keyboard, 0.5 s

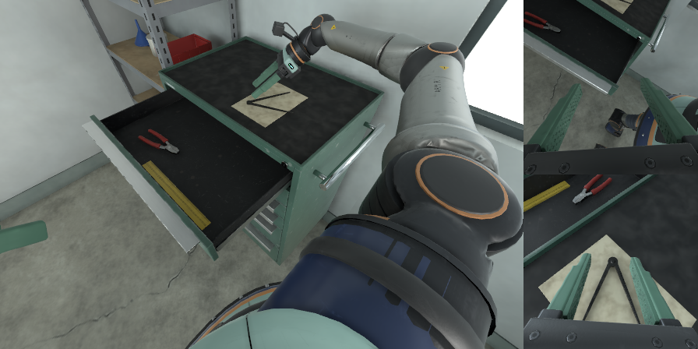R -16 368 617, -73 68 1, 2 1 100, 53. L -241 194 84, 38 65 66, 92 -34 -20, 80. Camera 535, 0 79 61, 100 0 0

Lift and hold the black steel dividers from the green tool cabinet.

R> a4 f6 w5 x3
